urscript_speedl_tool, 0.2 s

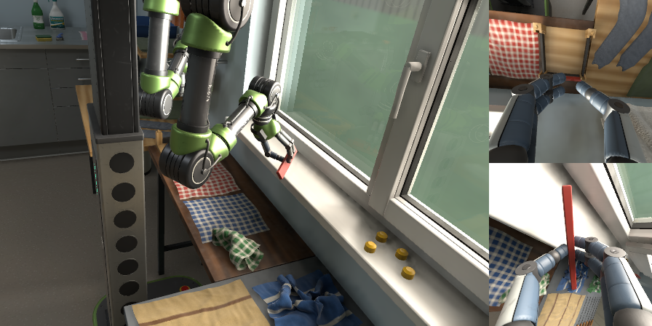R 189 560 1078, 64 76 -11, 69 -63 -36, 3, tips 0 -10 144, 12 11 146, -12 10 146. L -207 540 1561, 0 100 0, -41 0 91, 16, tips 0 18 146, 12 -15 146, -12 -15 146. Base. Camera 822, 5 48 88, 99 -10 0

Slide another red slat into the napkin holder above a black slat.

speedl(in_tool([0.116, -0.186, -0.103, 0.15, -0.23, 0.41]), a=5) # right
rq_move(255) # right
set_thumb([0.000, 0.000, 0.000]) # right
set_index([0.000, 0.000, 0.000]) # right
set_middle([0.000, 0.000, 0.000]) # right
speedl(in_tool([-0.002, 0.001, 0.001, 0.00, 0.00, 0.00]), a=5) # left
rq_move(223) # left
set_thumb([0.000, 0.000, 0.000]) # left
set_index([0.000, 0.000, 0.000]) # left
set_middle([0.000, 0.000, 0.000]) # left
set_base([0.000, 0.000, 0.00])
